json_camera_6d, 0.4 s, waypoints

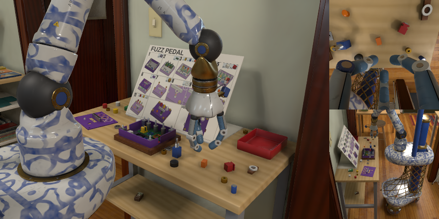R 100 87 779, 3 91 41, 29 39 -88, 26, tips 0 -21 147, 18 10 147, -18 11 146. Base. Camera 432, 0 -94 -34
{"arm": {"position": [0.100, 0.087, 0.779], "rotation": [0.958, -0.147, 0.247, 0.286, 0.386, -0.877], "gripper": 0.026, "thumb": [0.000, -0.021, 0.147], "index": [0.018, 0.010, 0.147], "middle": [-0.018, 0.011, 0.146]}, "base": [0.000, 0.000, 0.000]}

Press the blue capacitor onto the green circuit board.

{"arm": {"position": [0.165, 0.150, 0.709], "rotation": [0.948, -0.142, 0.286, 0.319, 0.375, -0.870], "gripper": 0.026, "thumb": [0.000, -0.020, 0.146], "index": [0.018, 0.010, 0.147], "middle": [-0.018, 0.011, 0.146]}, "base": [0.000, 0.000, 0.000]}
